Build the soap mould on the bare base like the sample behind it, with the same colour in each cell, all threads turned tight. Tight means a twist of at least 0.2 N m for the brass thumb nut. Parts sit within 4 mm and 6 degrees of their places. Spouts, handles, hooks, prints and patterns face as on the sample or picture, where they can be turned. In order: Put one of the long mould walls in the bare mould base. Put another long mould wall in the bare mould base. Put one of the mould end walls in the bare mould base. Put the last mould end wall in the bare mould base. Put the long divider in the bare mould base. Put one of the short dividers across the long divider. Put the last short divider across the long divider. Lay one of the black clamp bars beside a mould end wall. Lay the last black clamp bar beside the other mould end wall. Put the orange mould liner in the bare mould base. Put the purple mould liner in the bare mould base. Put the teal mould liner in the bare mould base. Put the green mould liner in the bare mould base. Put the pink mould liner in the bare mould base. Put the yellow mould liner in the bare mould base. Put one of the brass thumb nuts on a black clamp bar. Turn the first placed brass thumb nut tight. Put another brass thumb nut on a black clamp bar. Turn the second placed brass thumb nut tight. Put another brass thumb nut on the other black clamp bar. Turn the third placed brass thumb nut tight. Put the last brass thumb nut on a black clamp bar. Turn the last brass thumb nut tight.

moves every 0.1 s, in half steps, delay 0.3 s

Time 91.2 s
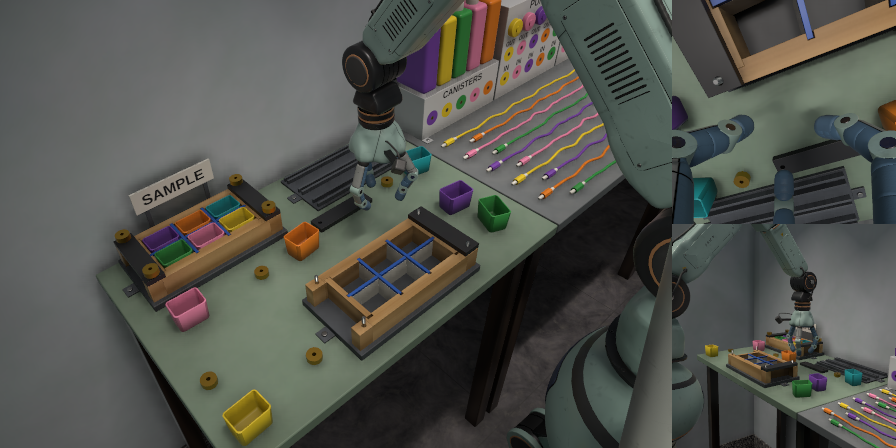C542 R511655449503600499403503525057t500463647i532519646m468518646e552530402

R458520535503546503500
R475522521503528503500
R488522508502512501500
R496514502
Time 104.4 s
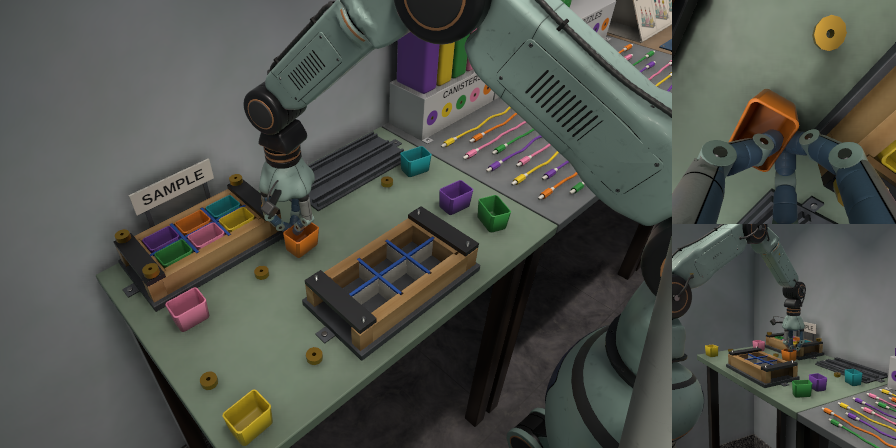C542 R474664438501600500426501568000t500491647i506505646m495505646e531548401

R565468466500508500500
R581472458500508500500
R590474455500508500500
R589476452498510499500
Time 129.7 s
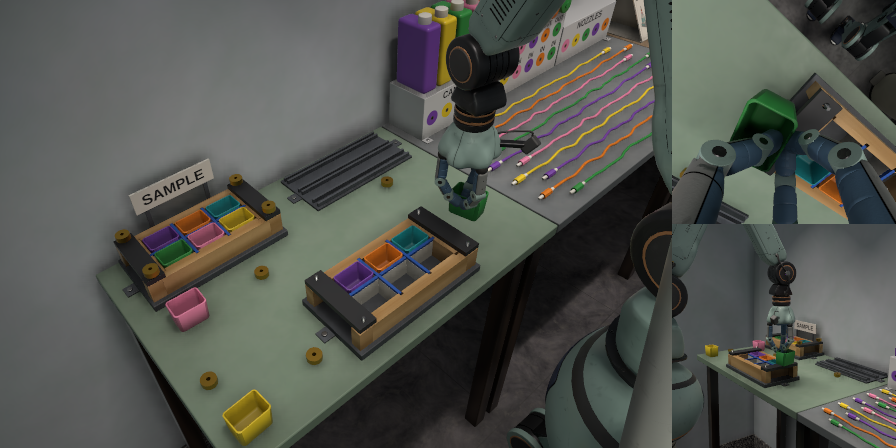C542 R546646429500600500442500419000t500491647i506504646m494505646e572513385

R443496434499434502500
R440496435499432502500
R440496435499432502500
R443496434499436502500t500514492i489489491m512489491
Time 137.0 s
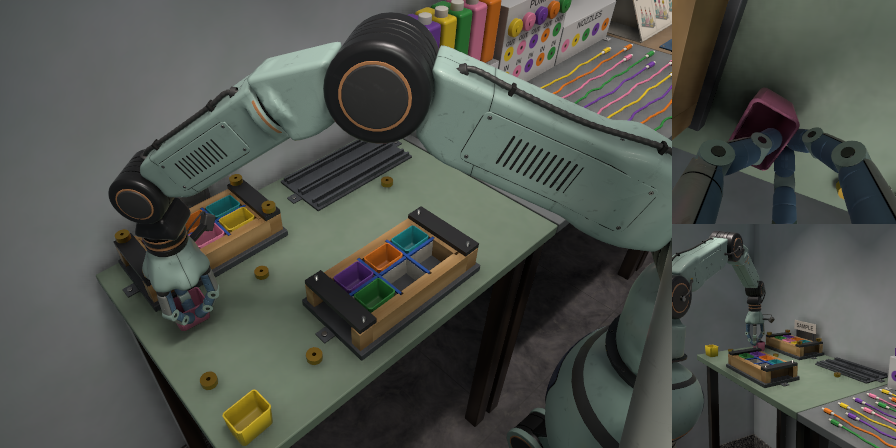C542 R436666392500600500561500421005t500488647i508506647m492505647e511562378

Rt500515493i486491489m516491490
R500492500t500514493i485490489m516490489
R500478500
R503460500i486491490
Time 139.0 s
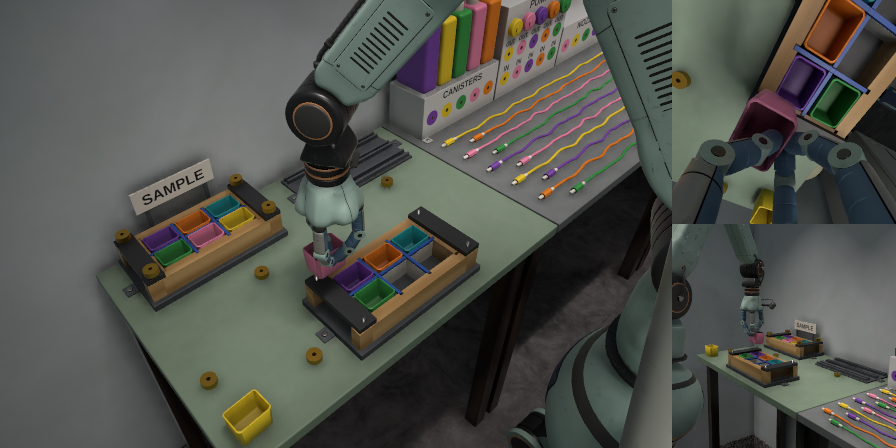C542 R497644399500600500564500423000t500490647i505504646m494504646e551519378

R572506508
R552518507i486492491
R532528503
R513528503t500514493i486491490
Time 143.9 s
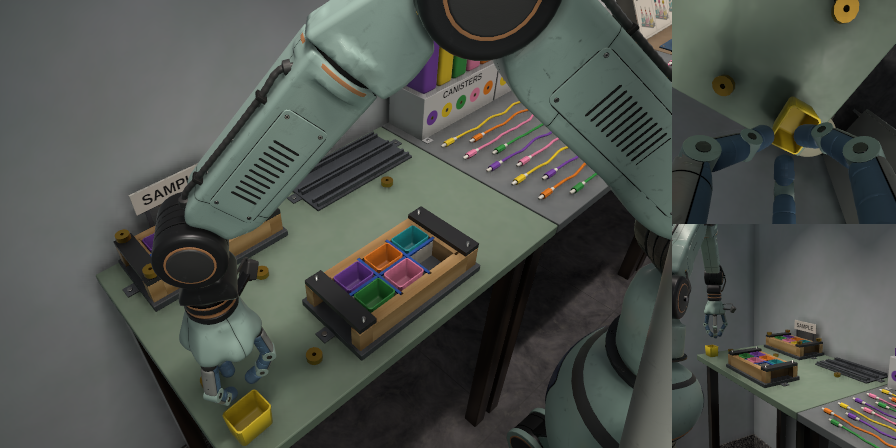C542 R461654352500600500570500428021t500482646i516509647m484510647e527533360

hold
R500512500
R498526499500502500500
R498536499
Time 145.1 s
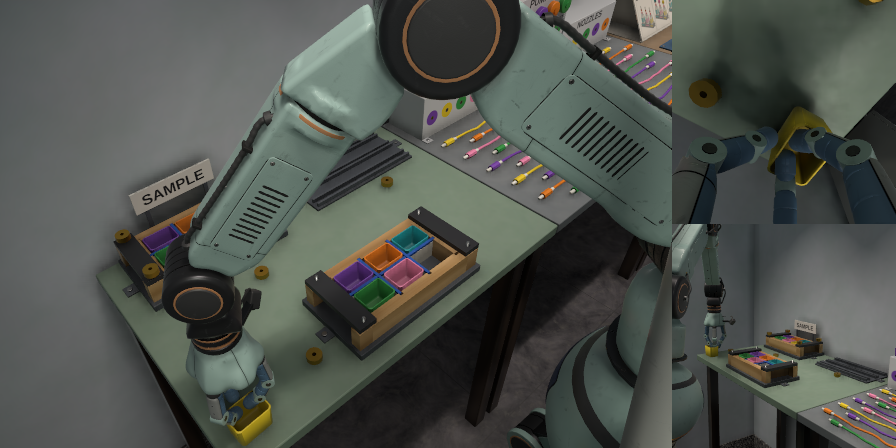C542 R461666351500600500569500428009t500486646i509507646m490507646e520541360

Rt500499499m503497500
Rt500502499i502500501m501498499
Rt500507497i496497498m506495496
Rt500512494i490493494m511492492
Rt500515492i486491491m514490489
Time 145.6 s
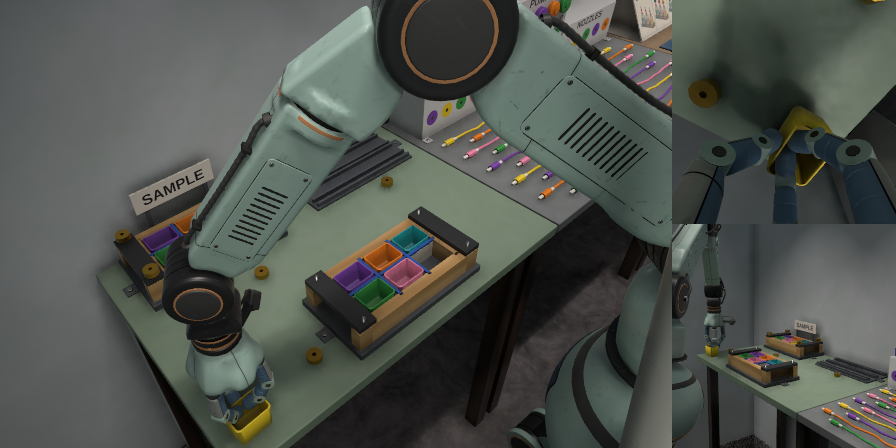C542 R461667351500600500569500428005t500489647i510507645m493506647e520541360

R500498500t500510495i492494495m510492493
R500490500i494495496m508493494
R500478500
R503458503500504500500
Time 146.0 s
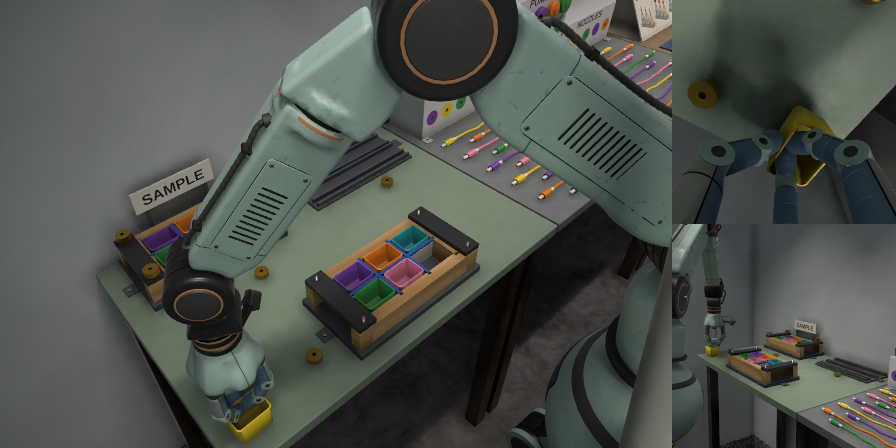C542 R461667351500600500569500428001t500491646i507505644m495505645e520541360

R508442506501510498500
R518434515500524500500
R531438526500538500500
R546450536500552500500
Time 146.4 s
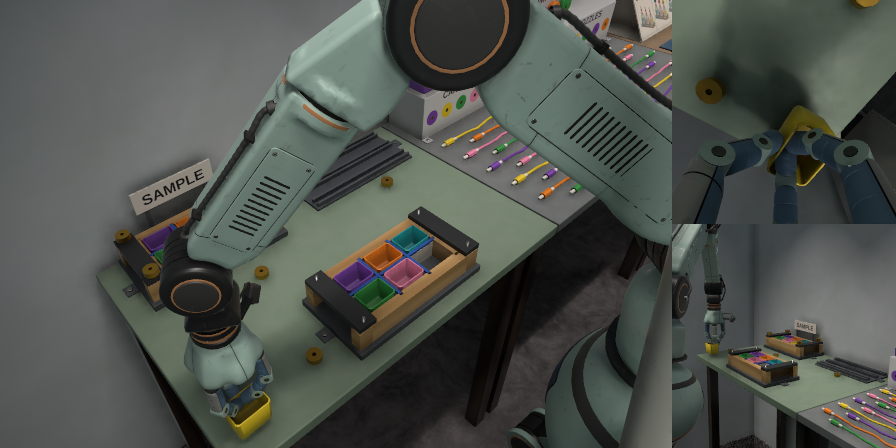C542 R461662352500600500568500427001t500491646i508505644m495505646e522538360

R552470541500560500500t500510495i493495496m509492494
R552486543498564499500t500512494i491494495m510491493
R552494543500564497500t500513493i489493493m512490491
R551496542501562498500t500513493m513489491
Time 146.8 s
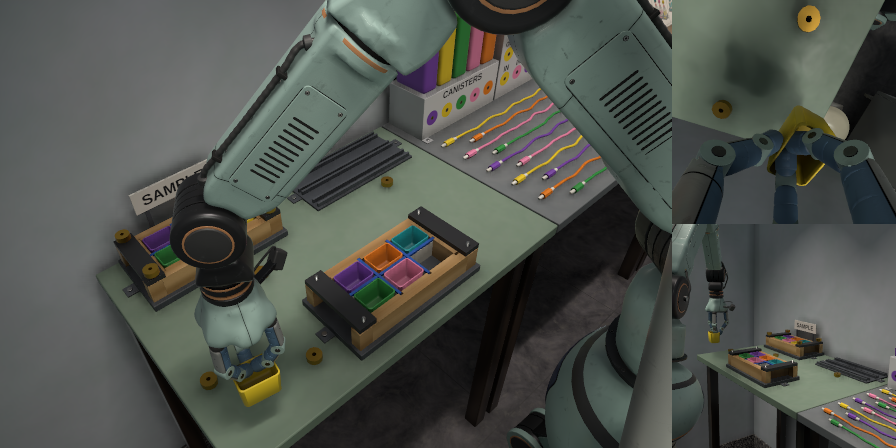C542 R468649357500600500546501411001t500491646i508505644m495505646e533528363

R552496543500564500500
R554496545500566500500t500512494i491493494m511490492
R554498542501564498500t500513493i489492493m512489491
R554498542501564498500
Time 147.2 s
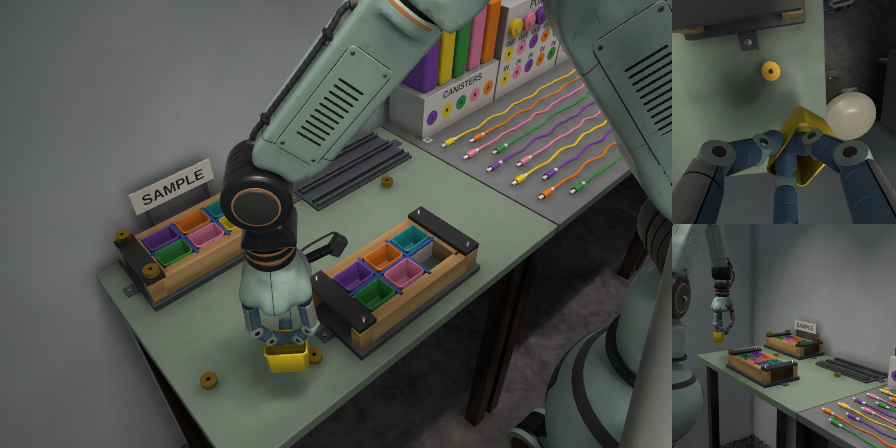C542 R479647366500600500499500400000t500491646i507505644m495505646e541523367

R552498543500564500500
R552496543500564500500
R552496543500564500500t500512493i490493493m510490492
R551498542500564500500t500510495i493495496m507492495
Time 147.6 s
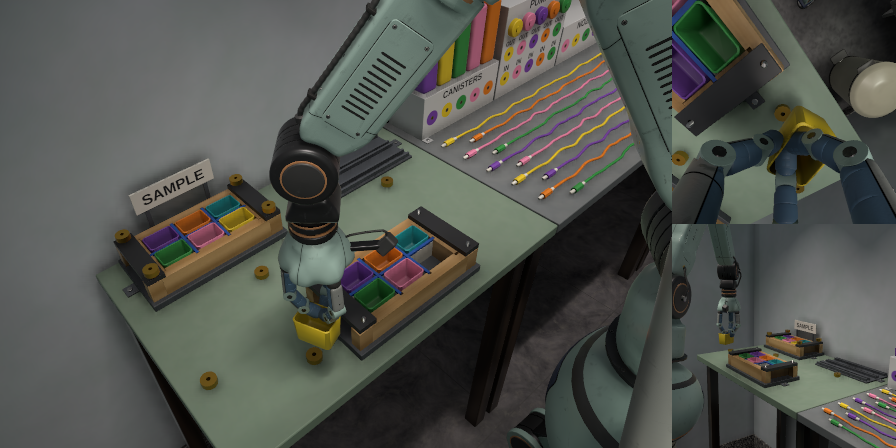C542 R491646376500600500451500413000t500491646i507505644m495505646e549518371

R552498543500564500500
R554496542500562497500
R555496543500564497500i493495495
R554498545500566500500
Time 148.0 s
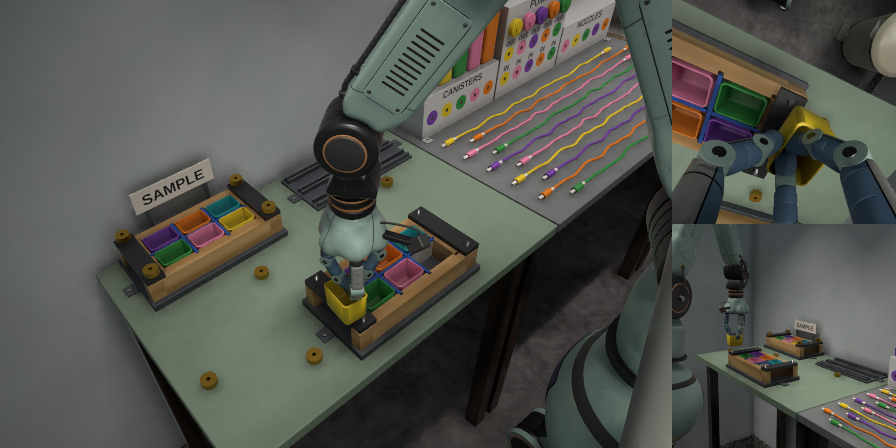C542 R503645386499600500415499447000t500491646i507505645m495505646e556515373

R551498542500564500500t500510495
R554496542501564498500
R554496542501564498500
R552498543501562498500
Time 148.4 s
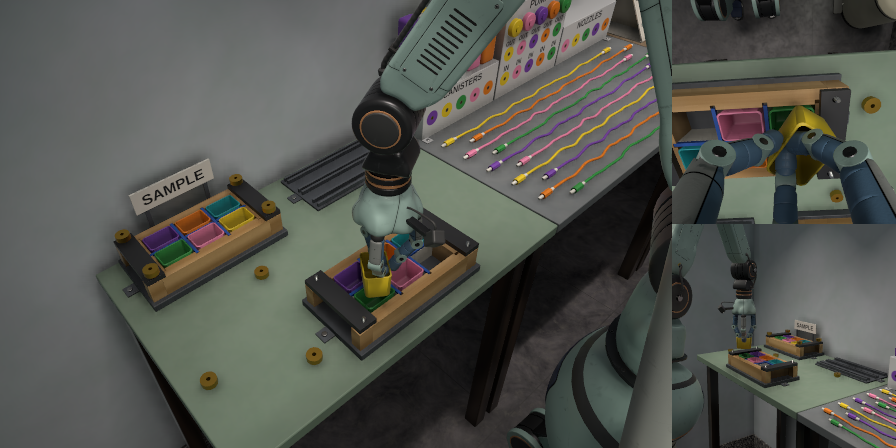C542 R515645395499600500400499494001t500491647i507505645m495505646e563513375

R552498543501562498500
R551500539500560500500
R543502536500554500500
R531514526501538498500m507492495
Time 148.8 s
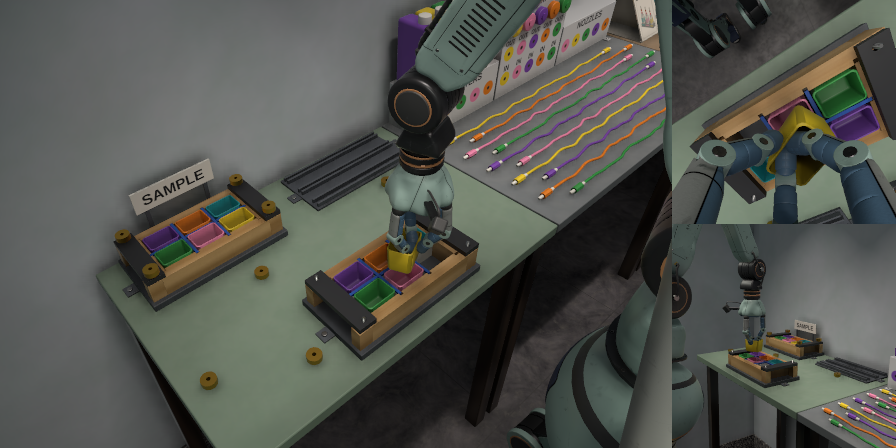C542 R526644405500600500409500541001t500491647i507505645m495505646e569511376

R518528515501522498500i492495495
R508530506
R502522501
R500512500
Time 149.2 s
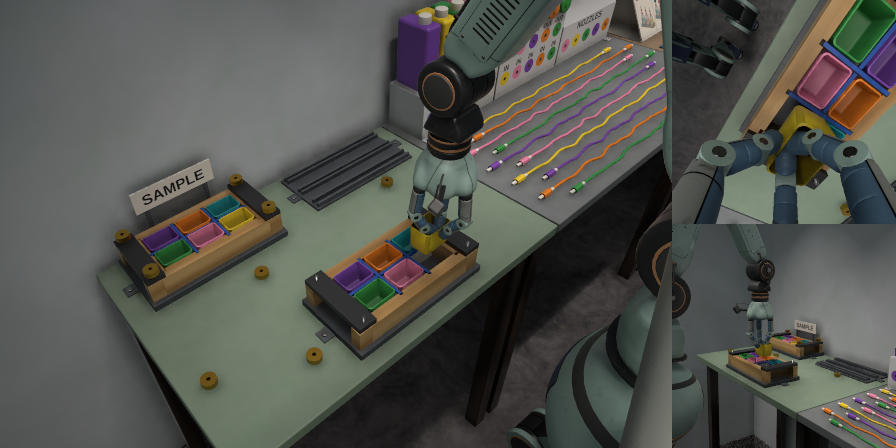C542 R536645412500600500432500573001t500491647i507505645m495505646e571511378

hold
hold
hold
R500508500503498500500
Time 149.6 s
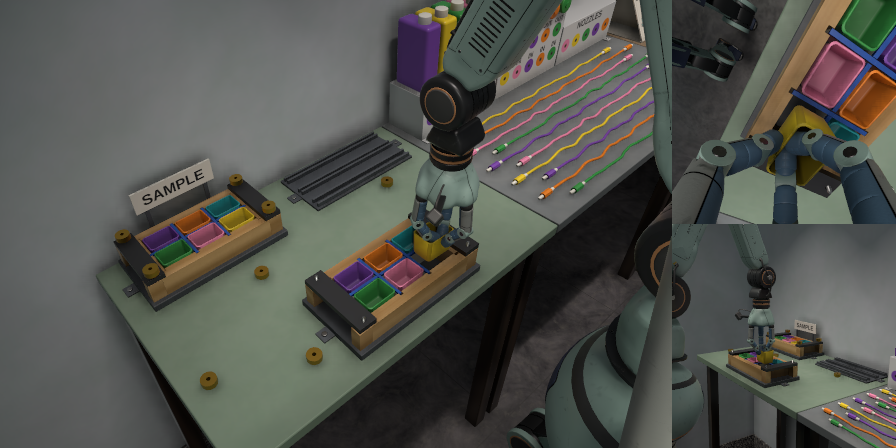C542 R537651413500600500435500576001t500491647i507506645m495505646e568513381

R502516501503496500500
R500524503503496500500
R499530502
R500532500
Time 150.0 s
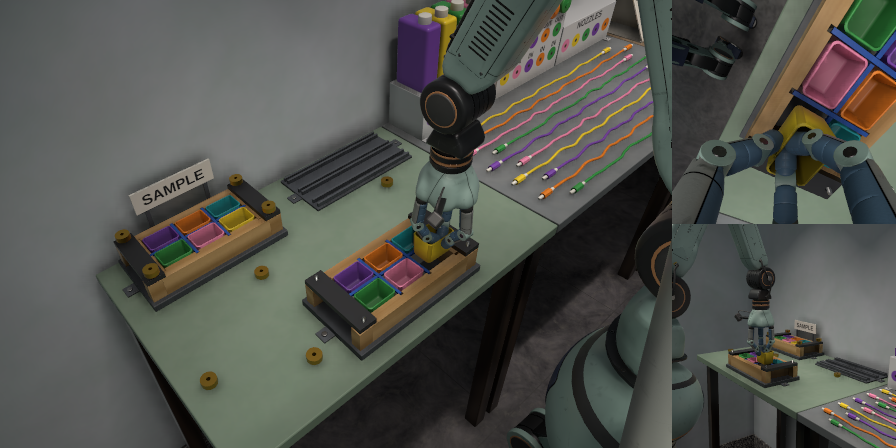C542 R537652413500600501434499575001t500491647i507506645m495505646e568514382

R500532500
R500524500
R500514500
hold
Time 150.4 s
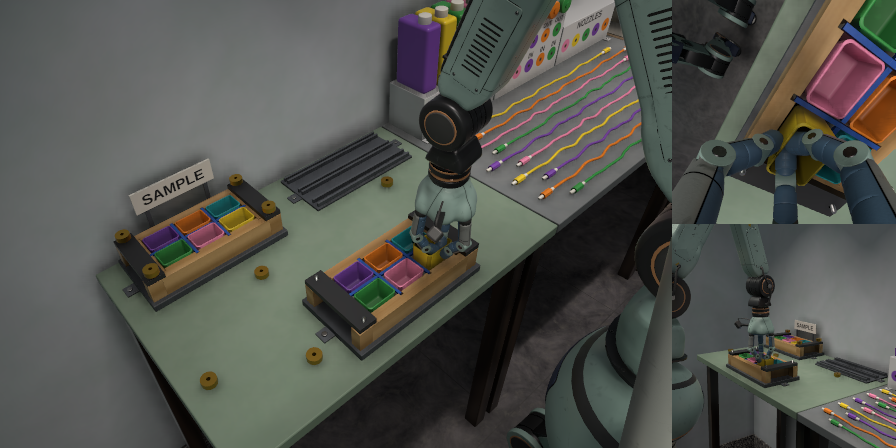C542 R537658414500600502433499575001t500491647i507506645m495505646e563516386

Rt500510494i490493493m508491494
Rt500512494i489492492m509490493
Rt500513493i487491491m511489492
R500504500t500510495i491493494m508492494
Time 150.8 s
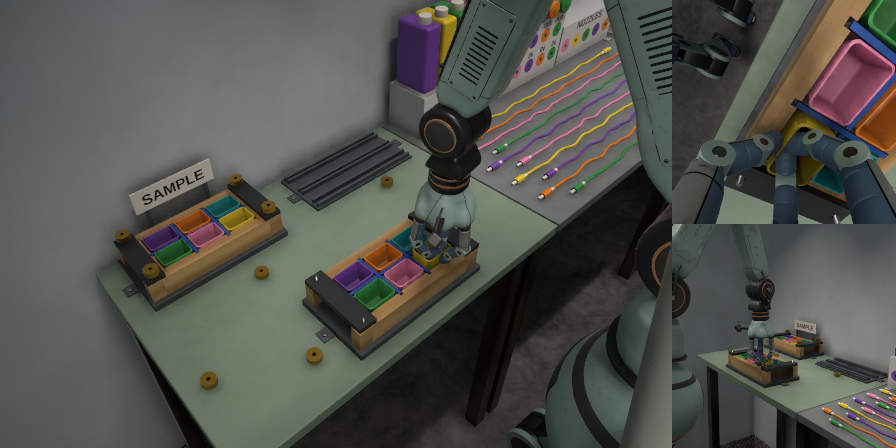C542 R537660414500600502433499574001t500491646i507506645m495505646e561518388

Rt500503498i497498498m503497498
R500504500500498500500t500499500i501501500m499501500
Rt500497500i503502500m497501500
Rt500495500i504502500m496502500
hold
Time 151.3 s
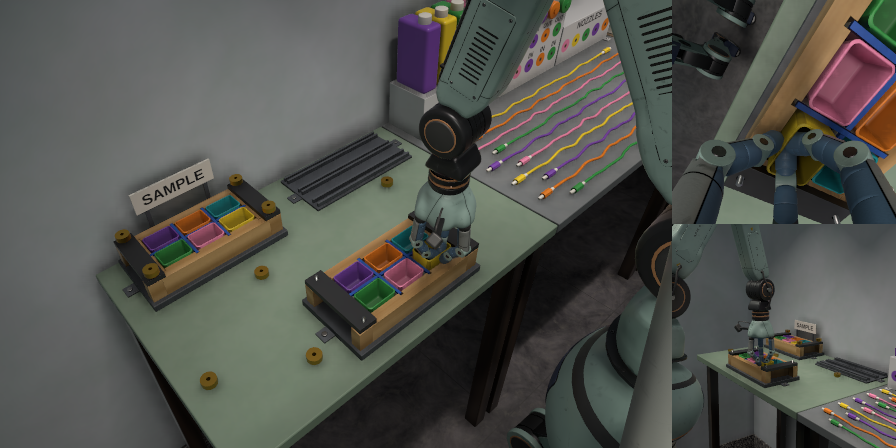C542 R537660414500600502433499575001t500491646i507506644m495505646e561518388

Rt500495501m497500500
Rt500495502i501500500
Rt500495502i498498500
R501494498t500495503
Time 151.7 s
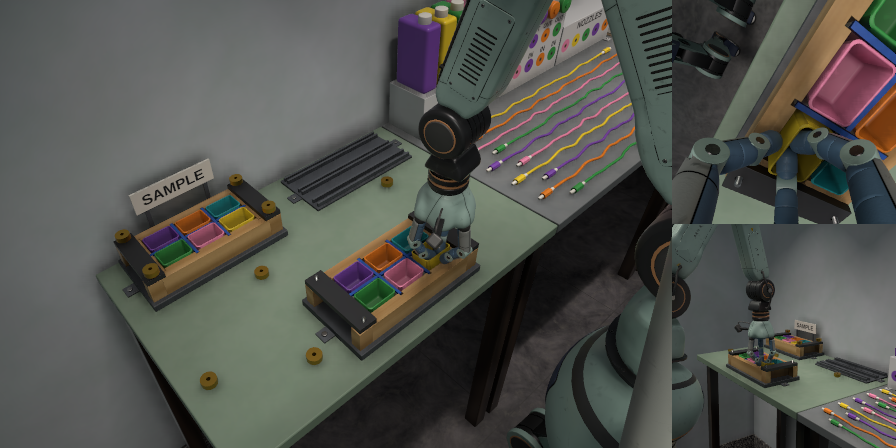C542 R537661414500600502433499574008t500489644i510509645m491508646e561518388

R501482498t500494503
R499466504500496500500t500488501i509504501m490505500
R496452515500488500500t500491499i510505501m489505500
R492458535500472500500t500495499i510504501
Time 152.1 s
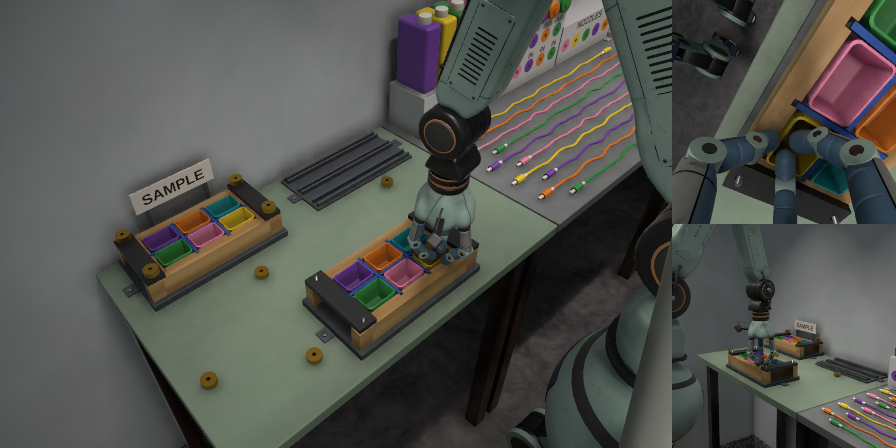C542 R537660414500600502433499574010t500486646i510508645m490507646e561518388

R486480561500454500500i505502501
R479500584498436499500i503501501
R475510602498420499500
R473514610500412500500
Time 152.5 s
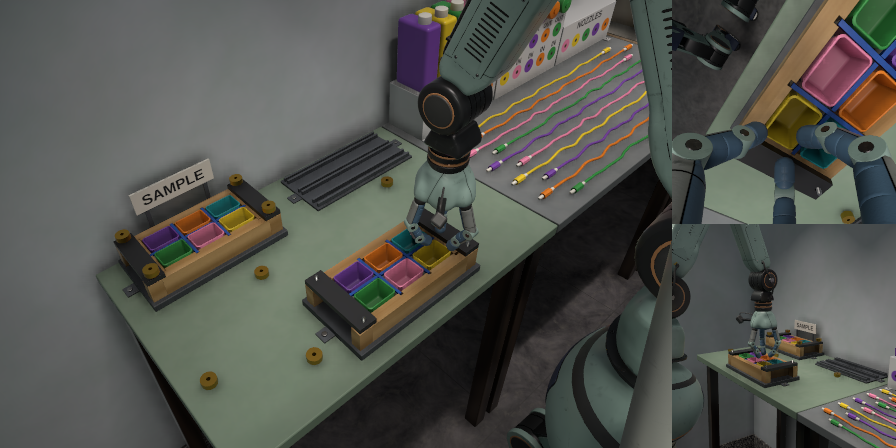C542 R536652417500600502425499566030t500475646i518511646m481512646e566515384

R473516610501410498500
R472516612501410498500
R470516611500410500500
R473516610502410501500
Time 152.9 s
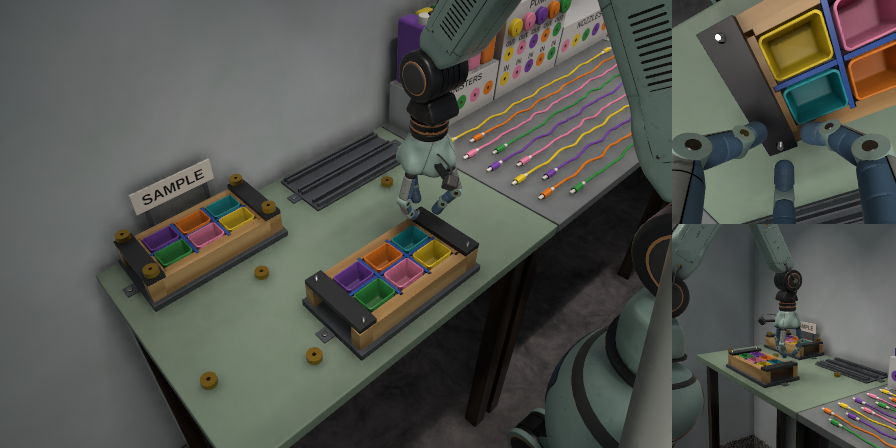C542 R531653438499600500401499515032t500476646i521512646m479512646e562521395

R473514610503410500500
R475514599503420500500
R479516579503436500500
R488520552503456500500
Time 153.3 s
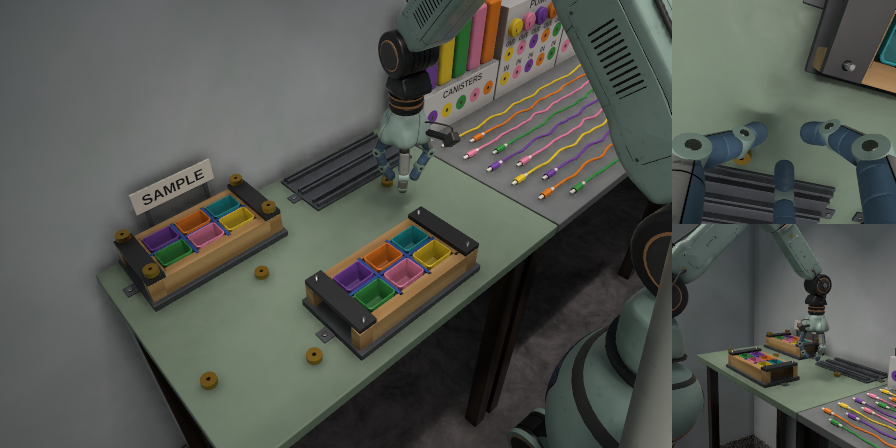C542 R524656463499600499414499450033t500476646i521512647m479512646e557533409

R493524528501476498500
R497520510500490500500
R499510502502498501500
R500502500
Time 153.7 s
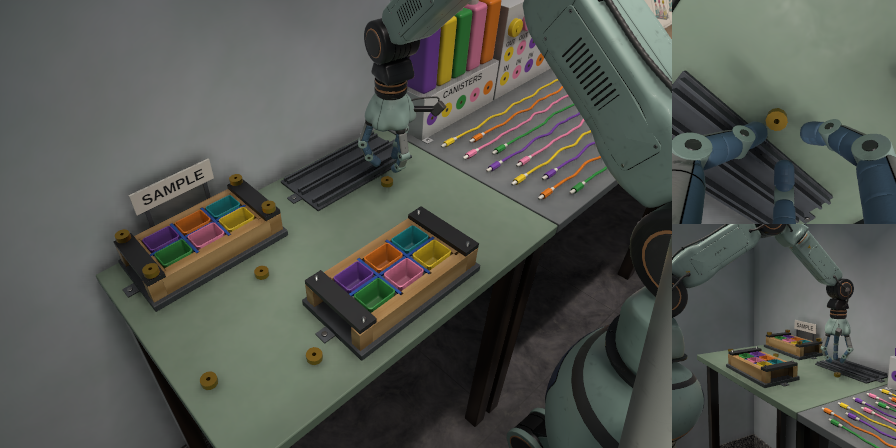C542 R520660480500600499448500415033t500476646i521512647m479512646e554546420

hold
hold
R498512499500498500500
R498526499500494500500
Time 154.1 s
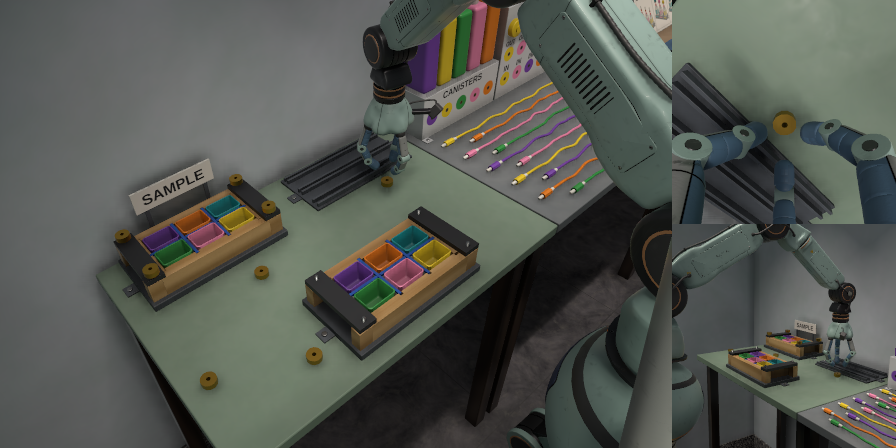C542 R520663482500600500452500412033t500476646i521512647m479512646e553548421

R498538499500494500500
R497540500500496500500
R500538500
R500530500t500505500i496498500m504498500
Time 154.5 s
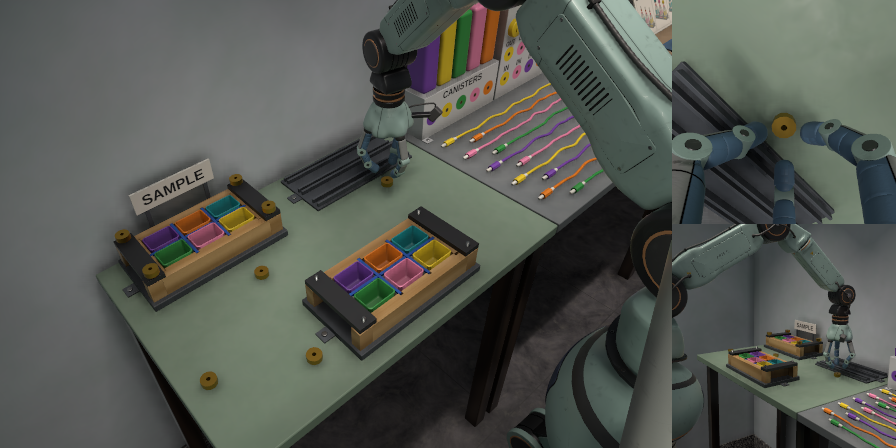C542 R520665481500600500453500411033t500476646i521512647m479512646e553549422

R500516500
Rt500505500i496497500m504498500
R500502500t500505500i496497500m504497500
Rt500502500i496497500
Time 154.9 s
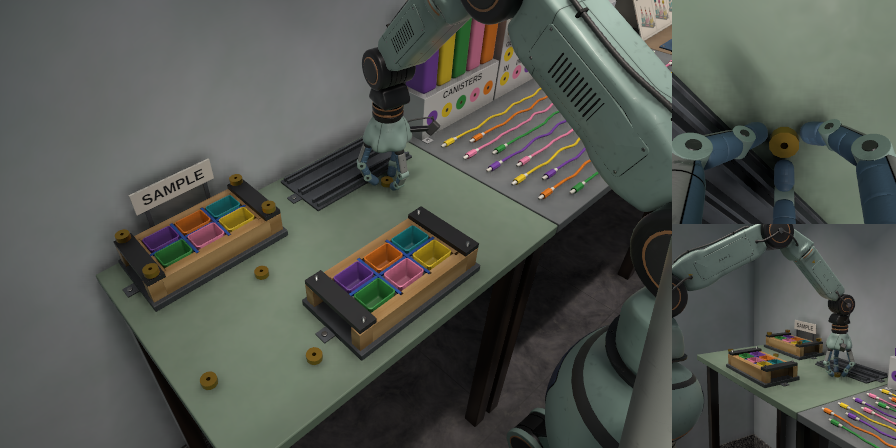C542 R519673482500600500455500411031t500477646i520512647m480512646e551554424

Ri499499500m500499500
Rt500512494i485491492m514492492
Rt500523487i472484481m527484481
Rt500530480i464479469m535480470
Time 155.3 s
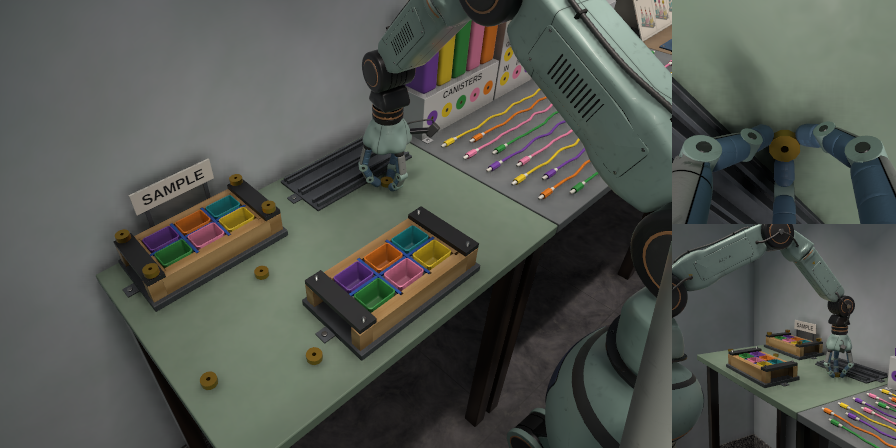C542 R519674482500600500455500411022t500481647i517510647m483510647e551554424

Rt500529481i465480470m534481471
Ri466480471m534481472
R500498500t500528482
R500488500i466479471
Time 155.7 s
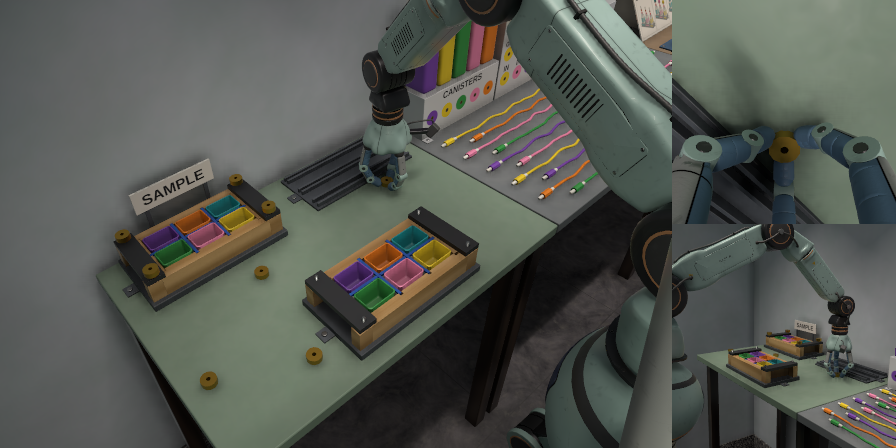C542 R519674482500600500455500411018t500483646i515509646m485509645e551555424

R501474498
R503452490500494500500
R508438475500484500500
R513440446500468500500
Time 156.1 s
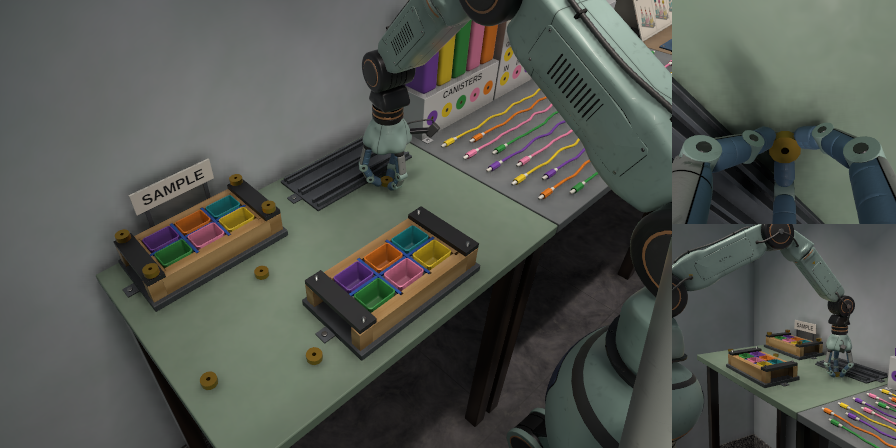C542 R519673482500600500455500411018t500484645i515509646m485509645e551554424

R521448421500454500500
R527452405498444499500
R527452398498440499500
R529454396498438499500
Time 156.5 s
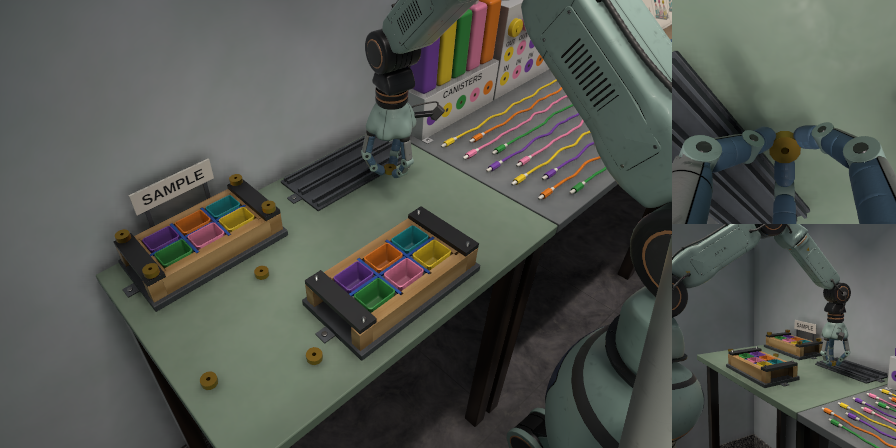C542 R521661475500600500467500405018t500484645i515509646m485509645e554543417

R527458405498444499500
R521468421498454499500
R515484445498468499500
R509502471497480500500
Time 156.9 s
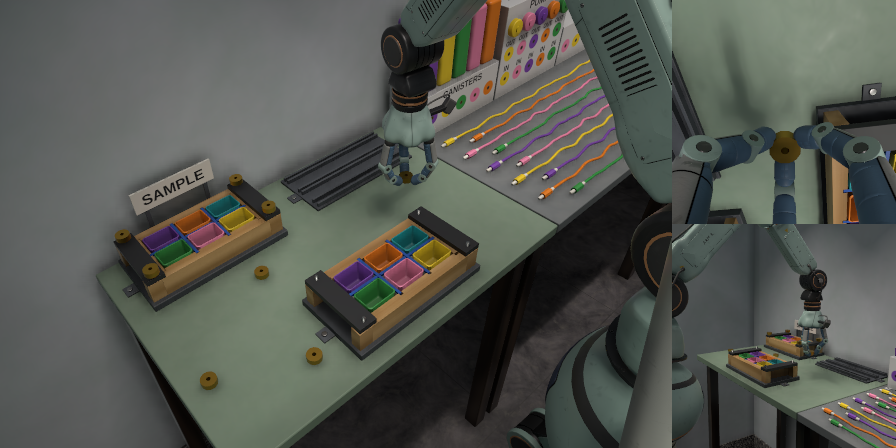C542 R527651454500600501511501401018t500484645i515509646m485509645e560526402

R503514487
R501512496498498499500
hold
R500500500
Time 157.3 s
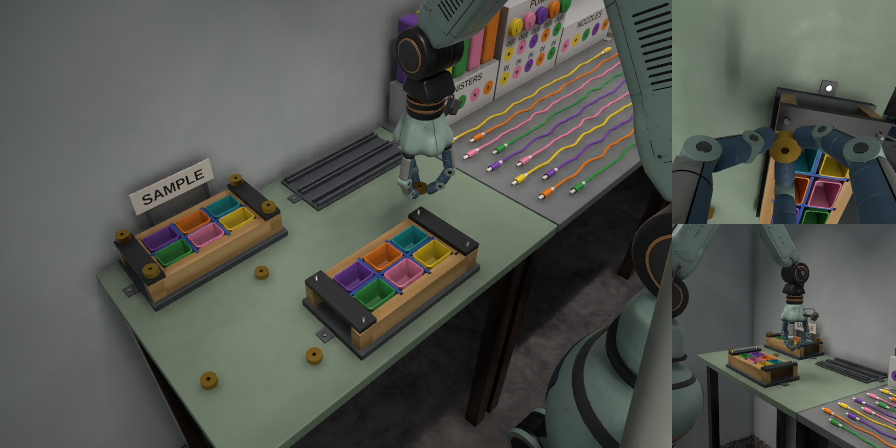C542 R531647441500600500537500407018t500484645i515509646m485509645e564520393

hold
R499502502
R499510502
R500518500
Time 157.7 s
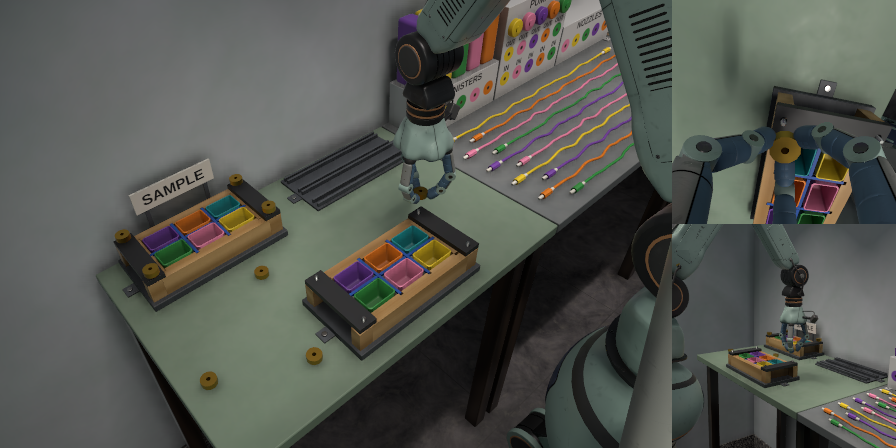C542 R531649440501600500537499407018t500484645i515509646m485509645e563520394

R500526500
R500530500
R500526500
R500518500
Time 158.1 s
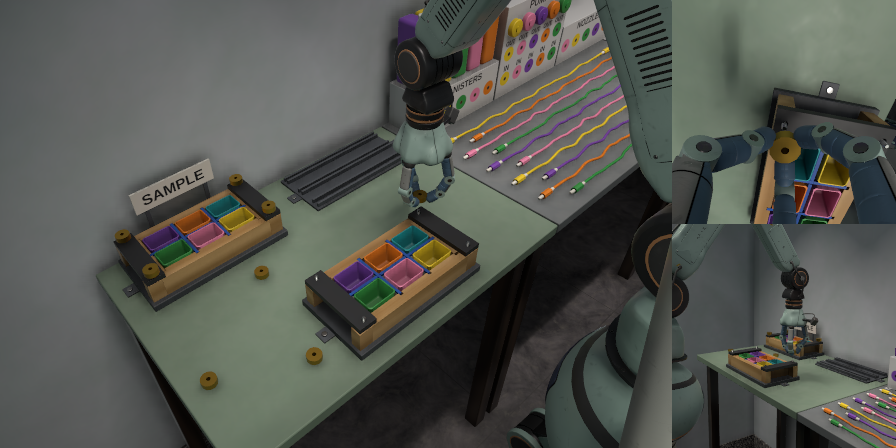C542 R531651440501600500537499407018t500484645i515509646m485509645e562521395

R500512500
R500510500
hold
R500504500
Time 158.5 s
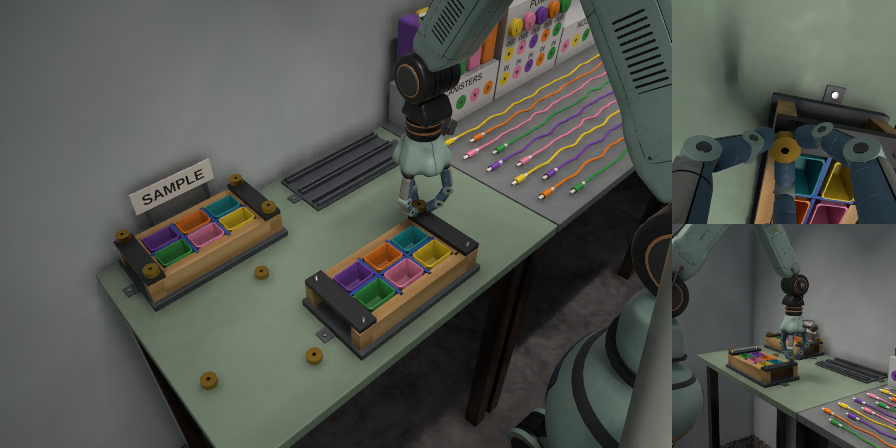C542 R531657440501600500537499407018t500484645i515509646m485509645e560524398

hold
hold
R500504500500522500500
R500504500500550500500
R500504500500578500500
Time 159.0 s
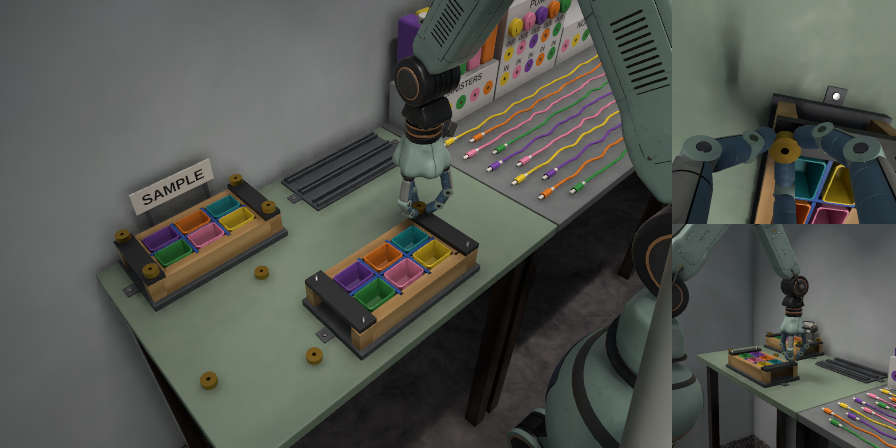C542 R531657440501600500537500407018t500484645i515509646m485509645e560524399

R500504500500600500500
R500502500500608500500
R500502500500610500500t500527483i465481470m532479473
R500504500500614500500
